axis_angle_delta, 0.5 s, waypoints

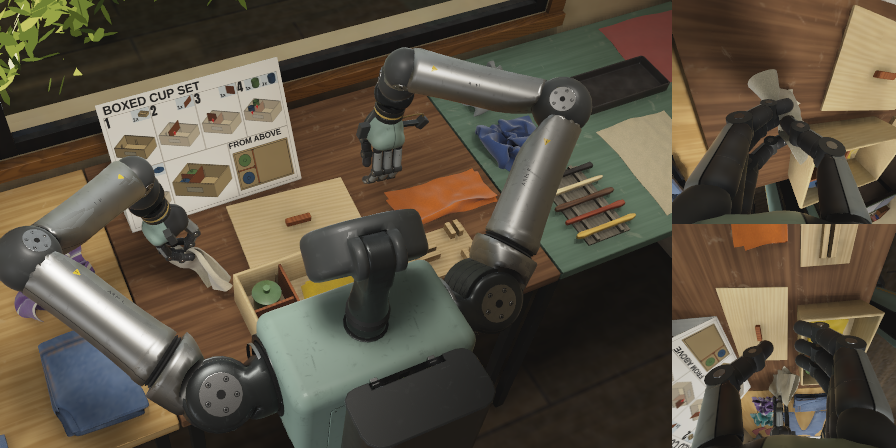R 501 -251 245, 0 14 -99, -100 -1 0, 24, tips 0 -22 145, 23 20 146, 0 20 146, -23 20 147. L 545 151 116, 1 -30 -95, 1 -95 30, 0, tips 0 5 145, 23 1 145, 0 -12 149, -23 4 145. Base. Camera -525 382 1554, 55 -30 -78, -42 -91 5

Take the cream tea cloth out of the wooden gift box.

right position: 0.0 0.0 0.0; gripper: 2.5; thumb: 0.0 -0.1 0.0; index: 0.0 0.0 0.0; middle: 0.0 0.1 0.0; ring: 0.0 0.0 0.0
left position: -0.1 4.3 -3.5; rotation: -1.00 -0.03 -0.03 4.3; thumb: 0.0 -0.9 -0.4; index: 0.0 0.0 0.0; middle: 0.0 1.2 -0.4; ring: 0.0 0.0 0.0
base: 0.0 0.0 0.0
